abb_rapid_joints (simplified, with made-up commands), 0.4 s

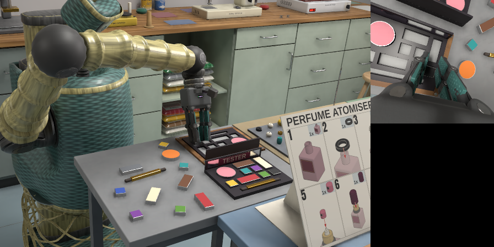R joints 132 1 92 118 110 87 117, 403 233 42, 40 -8 -92, -6 -100 6, 26. Torso joints 267. Camera 1392 -482 641, -76 50 -42, 54 84 5
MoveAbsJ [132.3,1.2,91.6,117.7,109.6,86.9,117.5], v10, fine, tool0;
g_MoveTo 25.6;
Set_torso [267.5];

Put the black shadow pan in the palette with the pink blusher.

MoveAbsJ [130.3,3.5,92.2,118.8,109.3,84.0,118.0], v30, fine, tool0;
g_MoveTo 23.5;
